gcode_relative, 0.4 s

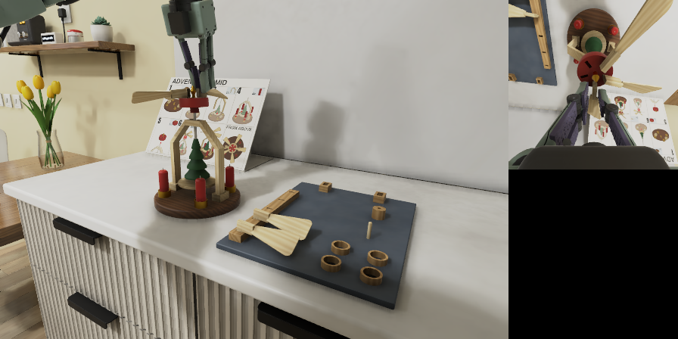R 830 120 259, 29 3 -96, -9 100 0, 16. Base. Camera 284 -284 268, 86 43 -28, 46 -89 2

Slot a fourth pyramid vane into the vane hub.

G91 G1 X8.7 Y-32.3 Z8.4 A0.1 B0.3 C-5.1 S16.3
